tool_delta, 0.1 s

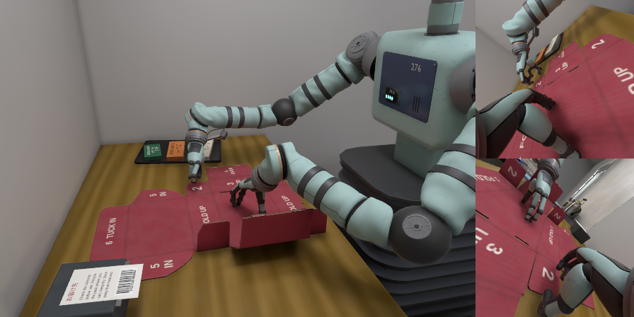R -119 465 882, -2 99 -14, -12 -14 -98, 25, tips 13 13 91, 13 65 91, 5 37 63. L 32 468 735, -3 100 2, 69 3 -73, 81, tips 13 8 104, 18 -86 105, 4 -86 105. Base. Camera 481, 0 40 91, 100 0 0

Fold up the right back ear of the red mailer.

R499500503500500500501t500500500i500500500m500501500 L501502508499500500499t502497501i500500500m501500501 B500500500
